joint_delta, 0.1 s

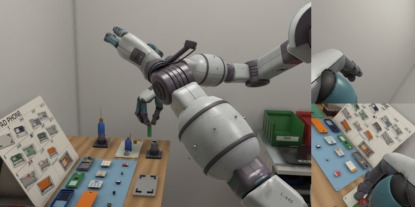R joints 46 57 -36 112 58 -64 10, 653 -279 154, 0 0 -100, 87 49 0, 7, tips 21 44 153, 34 70 155, 9 73 154. L joints 35 40 -11 125 77 -23 51, 633 106 516, 16 -99 0, -89 -14 -43, 119, tips 21 14 152, 30 -130 154, 6 -130 154. Torso joints 530. Base. Camera 423 1155 630, 14 -95 -27, -99 -15 2

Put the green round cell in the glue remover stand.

R491507502509498504505493t501510497i499494498m500495498 L500500500501499500501500 B500500500
